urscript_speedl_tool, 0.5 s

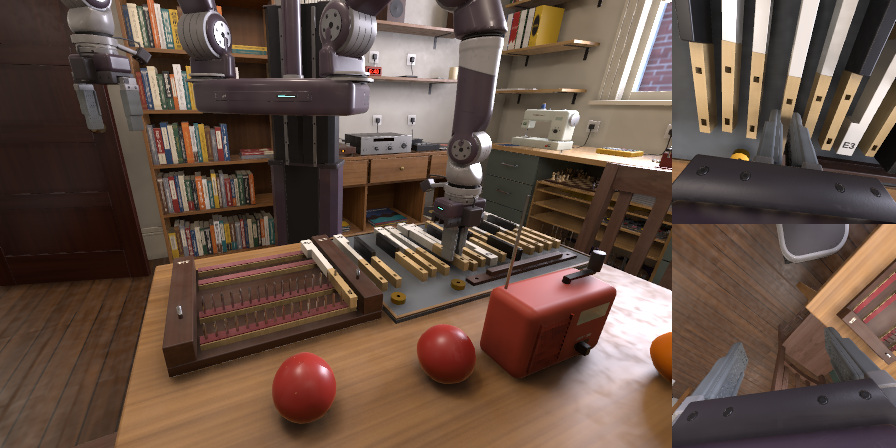R -447 45 660, 0 100 0, 96 0 -27, 94. L 254 302 606, 0 100 0, 92 0 39, 11. Base. Camera 341, 0 36 93, 100 -1 0

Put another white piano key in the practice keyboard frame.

speedl(in_tool([0.001, -0.001, 0.000, 0.00, 0.00, 0.00]), a=5) # right
rq_move(0) # right
speedl(in_tool([-0.012, -0.101, -0.142, 0.00, -0.01, 0.00]), a=5) # left
rq_move(255) # left
set_base([0.000, 0.000, 0.000])
